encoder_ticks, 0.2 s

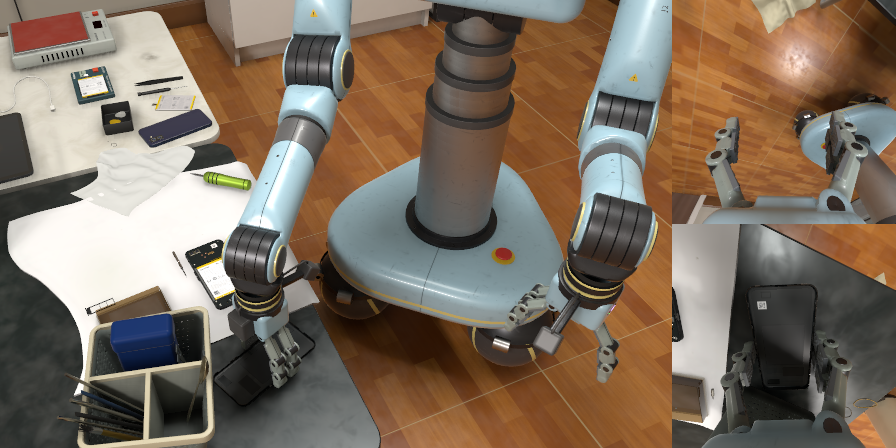R joints 40 -8 48 -8 -77 27, 557 -162 10, 0 -1 -100, 37 93 -1, 71. L joints 29 0 92 2 -114 160, 492 234 155, -9 -3 -100, -35 -94 6, 101. Torso joints 211. Camera 1068 156 852, -68 -27 -69, -37 93 0
2499,1957,2598,1961,1176,2357,71,2374,2048,3094,2069,754,3871,101,211

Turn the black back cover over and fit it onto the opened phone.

2473,1945,2665,1959,1134,2371,68,2371,2058,3096,2162,806,3881,65,211
